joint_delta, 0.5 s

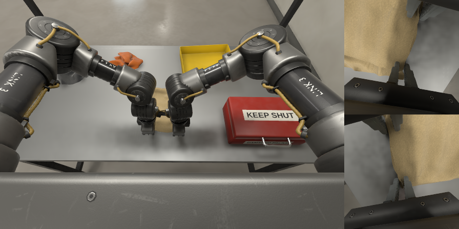R joints 81 -1 -119 101 -64 -18 101, 402 -25 14, 7 0 -100, 100 0 7, 14. L joints 83 8 -123 108 -59 -20 96, 407 93 14, 7 0 -100, -100 2 -7, 14. Torso joints 796. Base. Head 0 61. Camera 115 0 673, 48 0 -87, 0 -100 0

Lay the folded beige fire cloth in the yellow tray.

R501502501489503506487493 L501502501488503507487493 B500500500
